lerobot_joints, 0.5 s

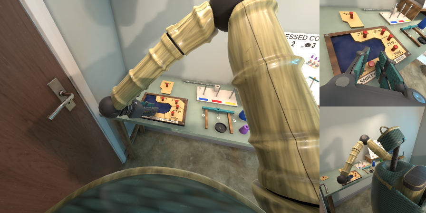R joints 121 -10 60 116 88 97 161, 558 119 849, 57 -56 -60, -71 -71 0, 28. Torso joints 512. Camera 128 12 1359, 66 10 -74, 15 -99 0
{"j1.pos": 120.8, "j2.pos": -9.6, "j3.pos": 59.8, "j4.pos": 115.6, "j5.pos": 88.3, "j6.pos": 97.3, "j7.pos": 161.4, "grip.pos": 25, "t1.pos": 512.3}

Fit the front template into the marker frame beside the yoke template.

{"j1.pos": 123.6, "j2.pos": -8.1, "j3.pos": 62.0, "j4.pos": 116.1, "j5.pos": 88.8, "j6.pos": 97.5, "j7.pos": 157.7, "grip.pos": 60, "t1.pos": 512.3}
